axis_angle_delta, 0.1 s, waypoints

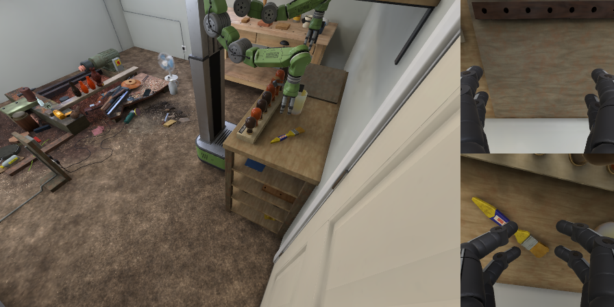R 535 -273 935, 0 1 -100, -23 97 1, 46, tips 19 -31 147, 18 31 147, -18 31 146, -18 -31 147. L 478 323 1051, 0 0 -100, 2 100 0, 126, tips 19 74 147, 18 -74 147, -18 -74 147, -18 74 147. Base. Camera 676 -1139 1514, -31 59 -75, 88 48 1

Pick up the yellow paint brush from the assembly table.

right position: 0.2 -1.1 -0.7; rotation: -0.08 -0.01 1.00 5.0; gripper: 4.6; index: 0.0 0.0 0.0; middle: 0.0 0.0 0.0; ring: 0.0 0.0 0.0
left position: 0.0 0.0 0.0; thumb: 0.0 0.0 0.0; index: 0.0 0.1 0.0; middle: 0.0 0.0 0.0; ring: 0.0 0.0 0.0
base: 0.0 0.0 0.0
